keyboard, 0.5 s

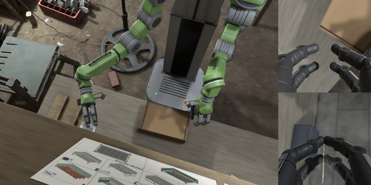R -251 1252 352, 20 20 -96, 5 -98 -19, 0, tips 19 -6 147, 18 5 147, -18 4 146, -18 -9 147. L 258 1219 359, -12 92 -38, -22 35 91, 19, tips 18 18 147, 18 -17 146, -18 -18 146, -18 18 147. Base. Camera 1400, -1 92 38, 100 2 0

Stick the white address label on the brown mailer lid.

R> a2 r6 w10 thumb 0 4 -2 index 0 -6 -3 middle 0 -6 -3 ring 0 7 -3
